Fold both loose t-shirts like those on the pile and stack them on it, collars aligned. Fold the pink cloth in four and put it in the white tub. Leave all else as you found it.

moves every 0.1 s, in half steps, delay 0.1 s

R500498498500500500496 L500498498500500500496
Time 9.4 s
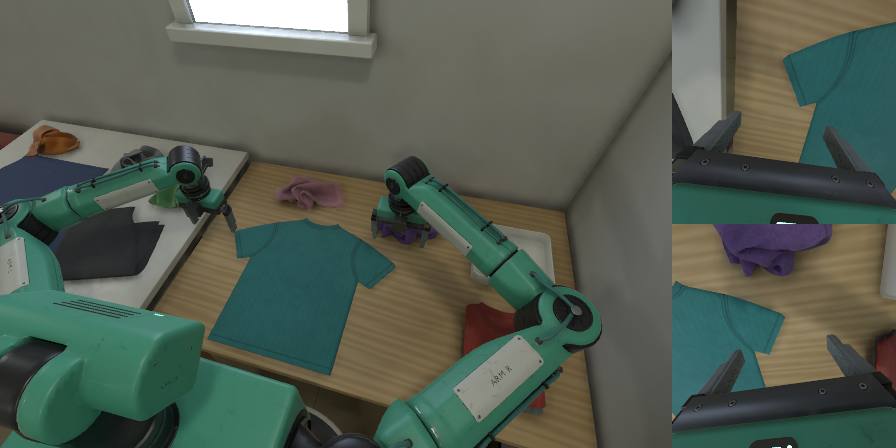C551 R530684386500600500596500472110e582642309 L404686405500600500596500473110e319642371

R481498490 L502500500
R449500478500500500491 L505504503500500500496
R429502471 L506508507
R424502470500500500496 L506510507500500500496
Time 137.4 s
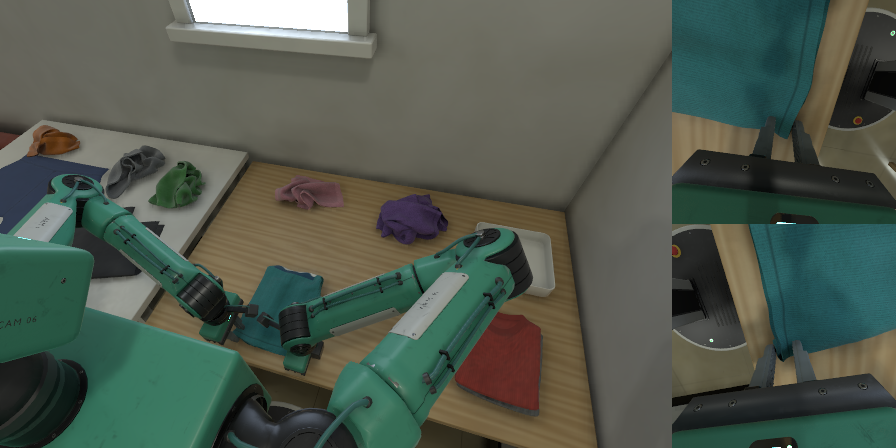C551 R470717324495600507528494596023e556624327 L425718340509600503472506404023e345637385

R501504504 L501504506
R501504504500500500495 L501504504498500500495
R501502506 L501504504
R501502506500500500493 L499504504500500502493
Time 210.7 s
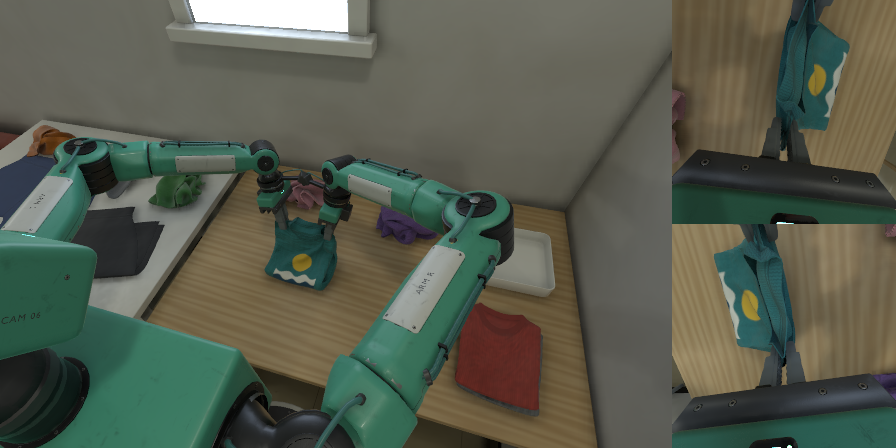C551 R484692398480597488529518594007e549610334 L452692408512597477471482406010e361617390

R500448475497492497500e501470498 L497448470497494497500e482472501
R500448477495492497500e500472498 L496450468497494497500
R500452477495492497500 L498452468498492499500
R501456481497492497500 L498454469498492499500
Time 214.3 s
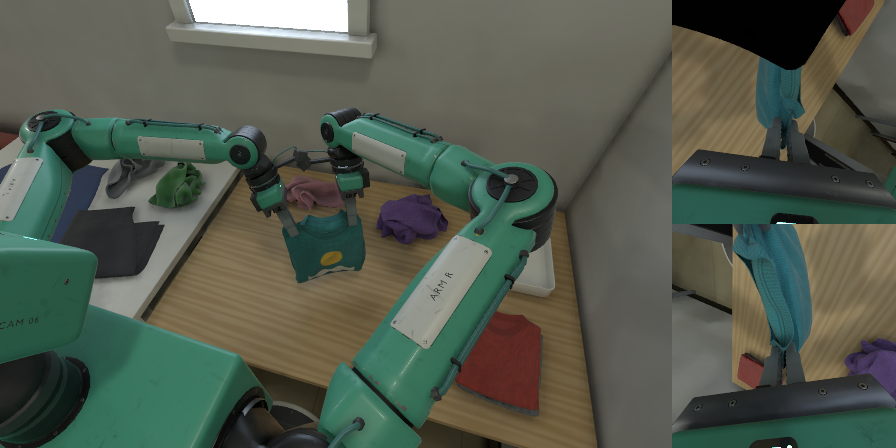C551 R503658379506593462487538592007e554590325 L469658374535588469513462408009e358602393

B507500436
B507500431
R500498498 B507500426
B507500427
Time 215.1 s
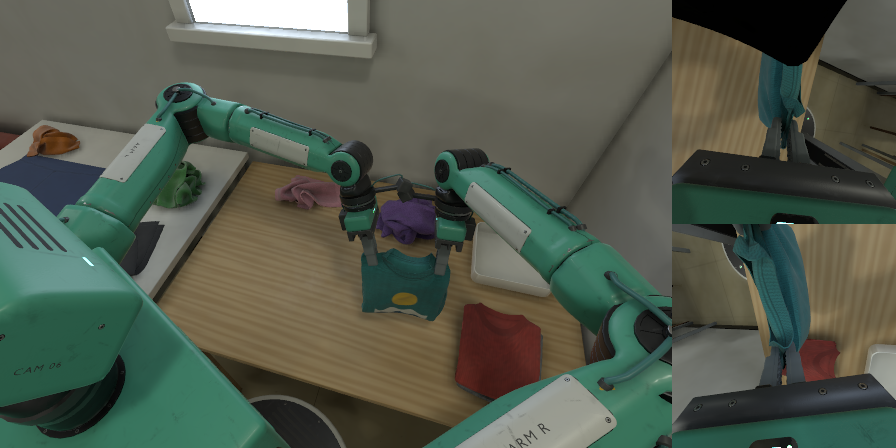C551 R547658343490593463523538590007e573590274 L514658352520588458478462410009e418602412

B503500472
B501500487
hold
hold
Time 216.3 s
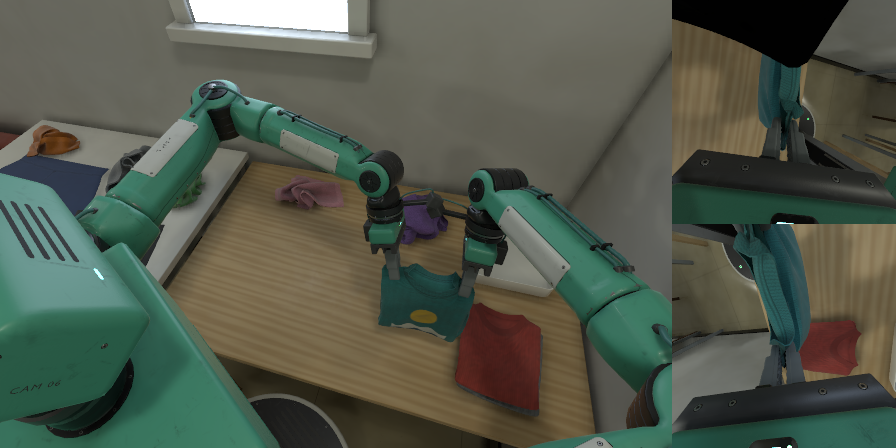C551 R554658333487593464531538587007e574590262 L522658345517588456470462412009e432602413

R523498478496500501500 L523498478496500499500
R549498459492498500500 L549498457492500500500
R563500449492498500500 L561500446492498502500
R560500450492498500500e510502473 L559500448492498500500e560512468
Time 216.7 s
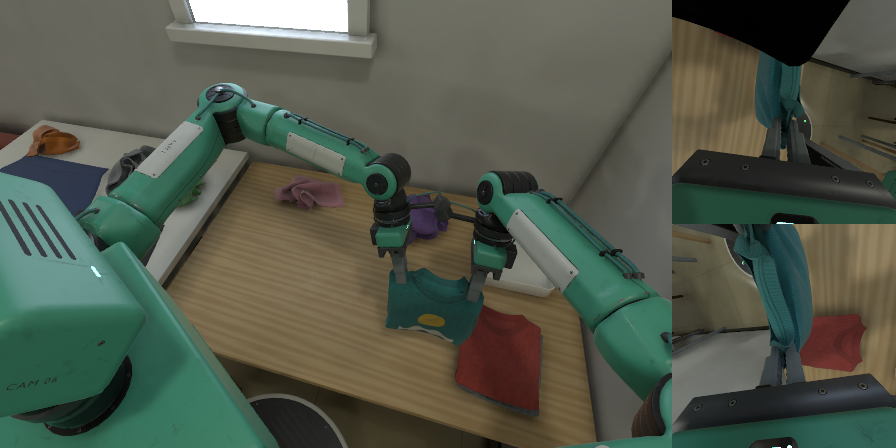C551 R559658329487591462530541586007e575591259 L527658341517587454470460414009e438603411

R552498454490498501500e507498478 L552498454489498499500e552514470
R547496459490498501500e506502482 L547498457489498499500e550518469
R544500462490498501500e503502489 L544498460489498499500
R542500463491498498500e500490492 L542500461490498501500
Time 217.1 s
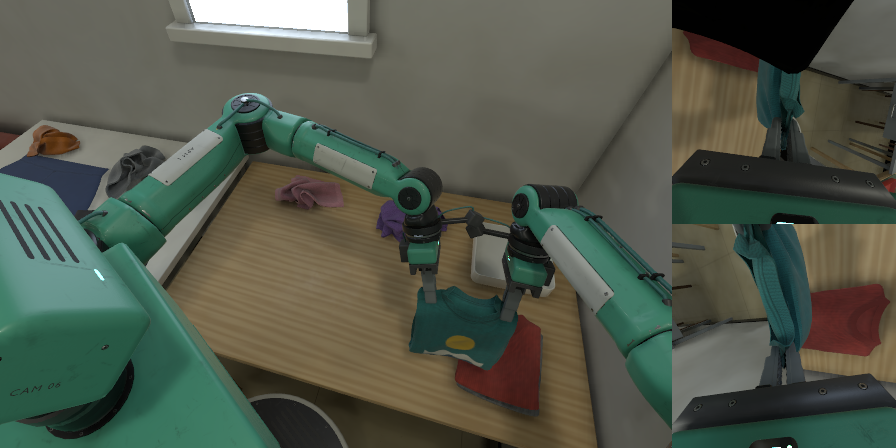C551 R571658319487589455529547584007e577591252 L540658330517584448472454416009e450606404

R538498464493498498500e498482492 L538500464494500500500
R537498466494500500500e499488490 L534500465496500499500
R533502467496500499500e503502489 L533500467495498497500
R533504469496498499500e503504487 L533504469496498499500
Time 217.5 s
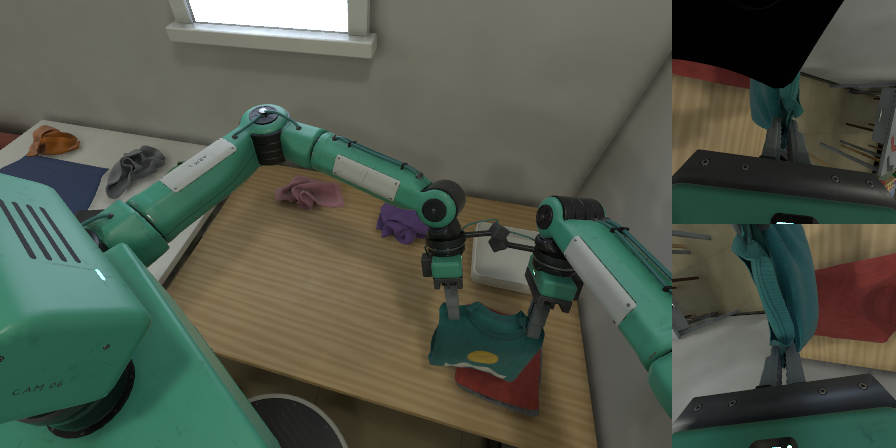C551 R580658311487586450528551581007e577588248 L548658322517581444472449418009e459608398

R531506469496498499500 L530506472496500499500
R528504472496500499500 L528504472496500499500
R525506475496500499500 L524506473496498499500
R523508476495498497500 L522508474496498499500
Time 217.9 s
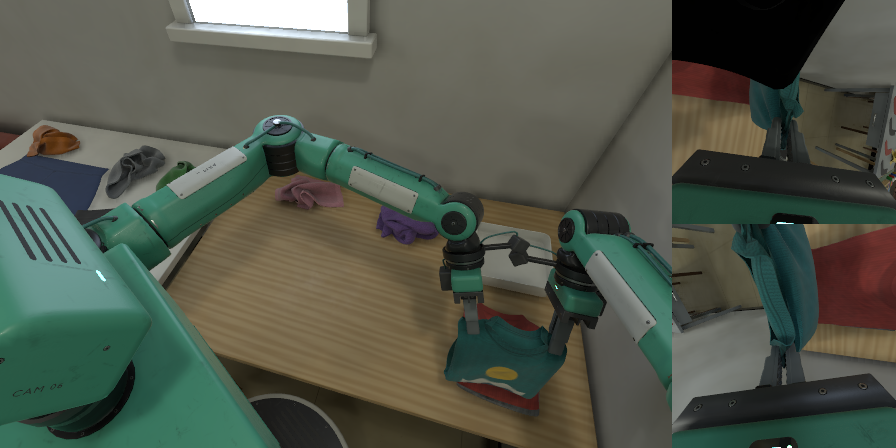C551 R588660305487584448527553580007e578589244 L556660316517579442473447420009e465611392

R521508476496498499500 L519508477496498499500
R517508479496498499500 L517506479496500499500
R509504487 L509504487
R501500496 L501500496498500499500
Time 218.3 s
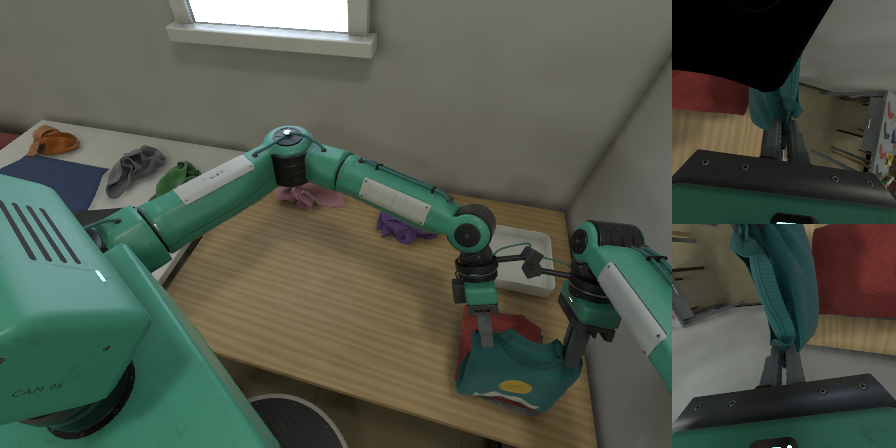C551 R593662300488583445527556579007e579591242 L561662310518578440473445421009e469614388

hold
hold
hold
hold
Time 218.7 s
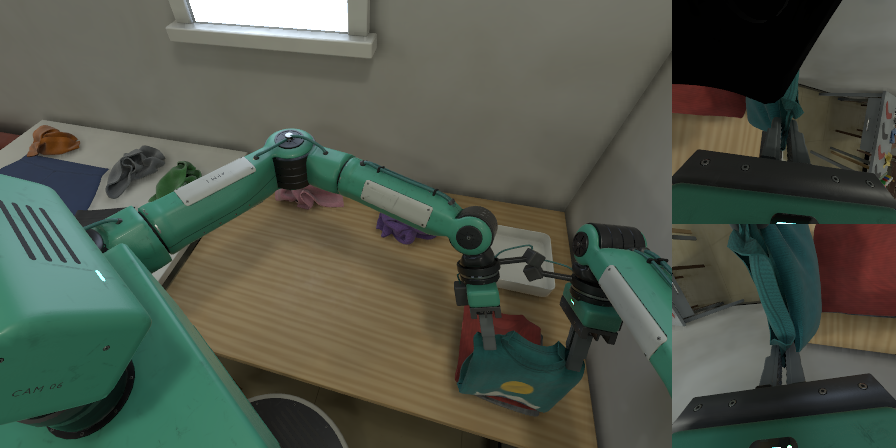C551 R593662299489583445527556579007e579591242 L561662310519577439473444421009e470615388

hold
L496498501
hold
hold
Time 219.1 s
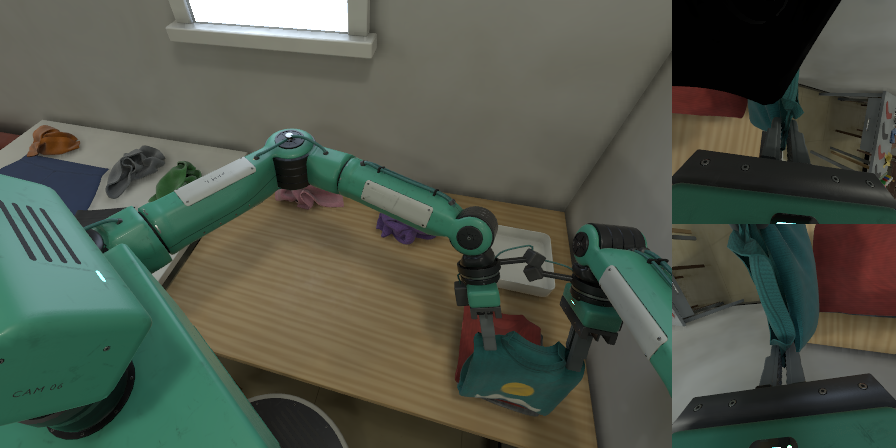C551 R593662299489583445527556579007e579591242 L562662310519577439473444421009e470615387

hold
hold
hold
hold
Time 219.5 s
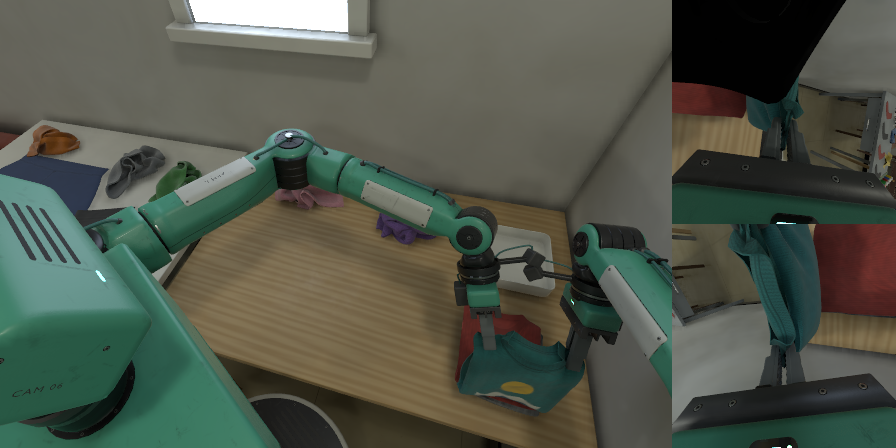C551 R593662299489583445527556579007e579591242 L562662310519577439473444421009e470615388

hold
hold
hold
hold
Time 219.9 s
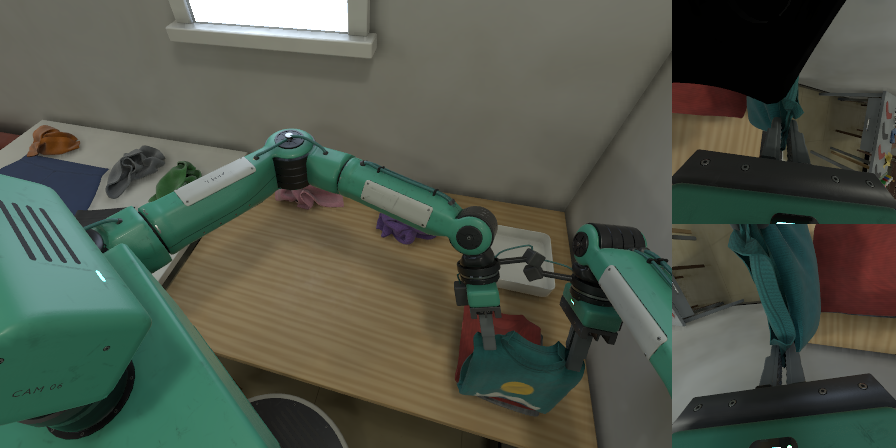C551 R593662299489583445527556579007e579591242 L562662310519577439473444421009e470615388

hold
R497506505 L497506505
R499514511500502500500 L499514511e498508500
R501518514 L500518516
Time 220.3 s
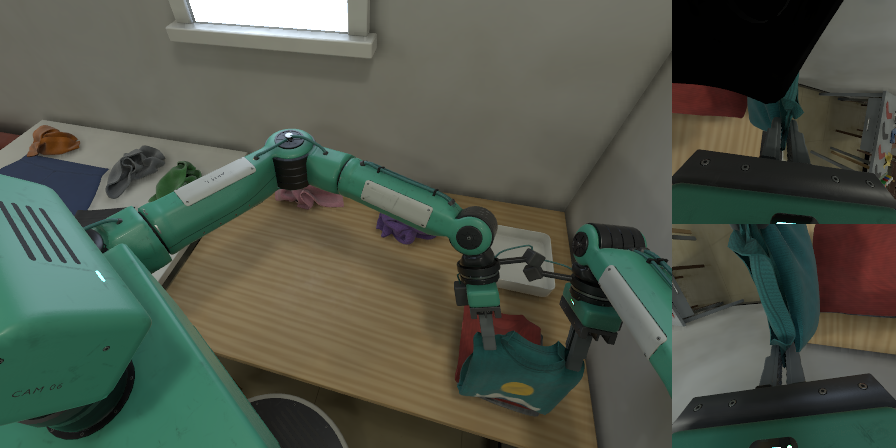C551 R593663299489583445527556579007e579591242 L562663310519577439473444421009e470616388

R502518518 L501518518
R501522518 L501520520
R503522520 L503522522
R504522526 L504522524
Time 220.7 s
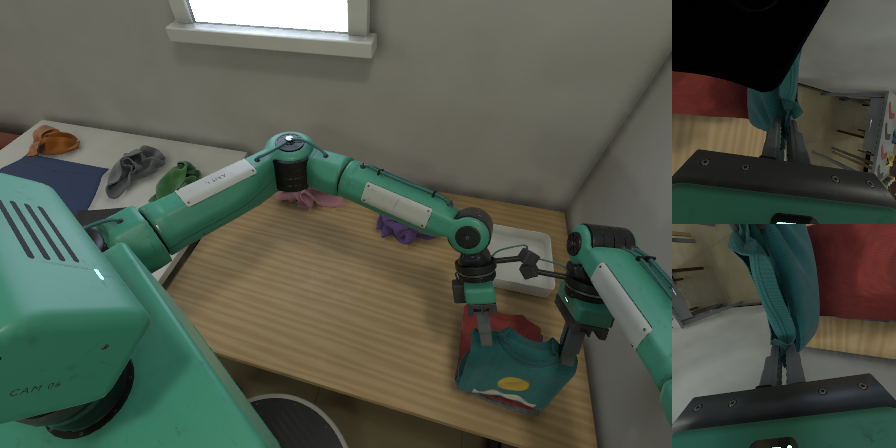C551 R594668303488583445527556578007e579594247 L562668314518577439473444421009e469618388

R505524530502500500500e492514541 L505522528
R506524533 L506524533
R507524535501500498500 L507526537501500498500
R507528537 L507528537
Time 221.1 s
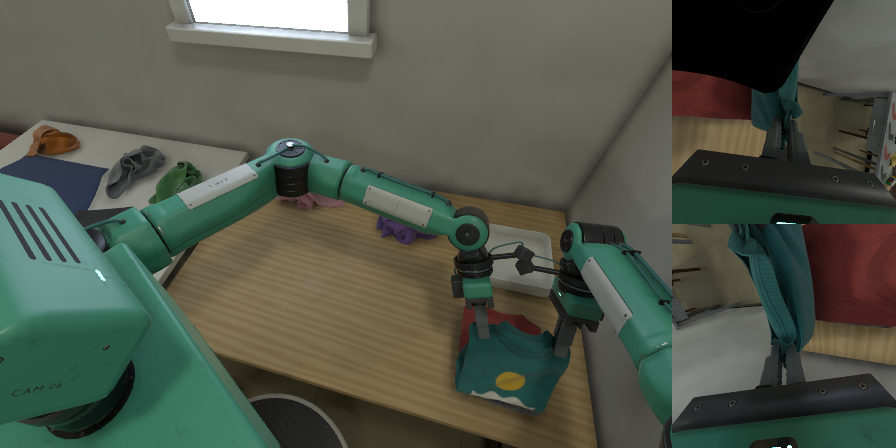C551 R596673309488583446527555579007e578597254 L564673320518577439473444421009e468622388

R507530535 L507530535502500500500e501514496
R506532533502500500500 L507532535
R508534533 L508532533
R508536531503500497500 L508536531501500498500
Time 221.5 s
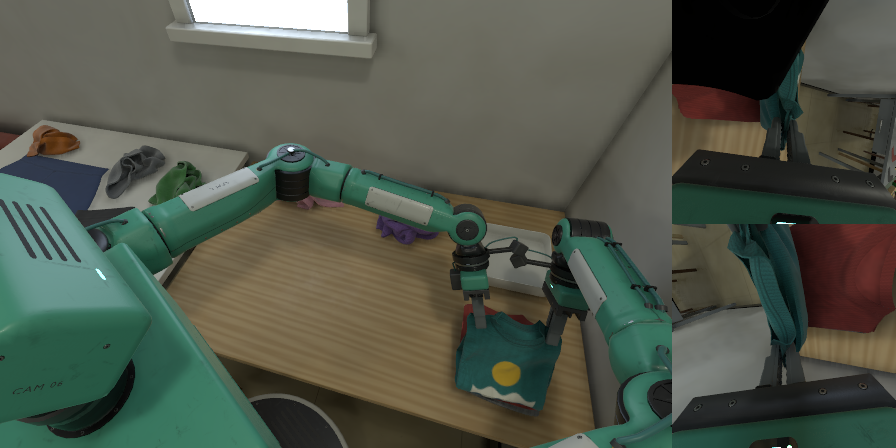C551 R598680317488583446527555579007e576603263 L566680328519578440473445421009e468625388

R506538532 L508536531
R505536528 L505536528502500500500
R504534524 L504534524502500500500
R505530519502500500500 L505530519
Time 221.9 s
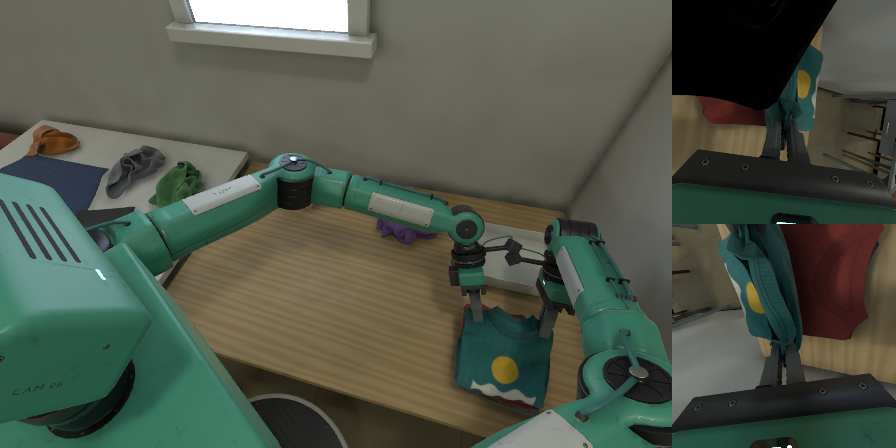C551 R600689324489584447528554580007e573610271 L569689335519578441473446420009e468631387

R502528518504500499500e481524532 L504528517502500500500
R502526516 L502526516502500500500
R501524514501500498500 L500524515503500497500
R500524515503500497500 L501522514
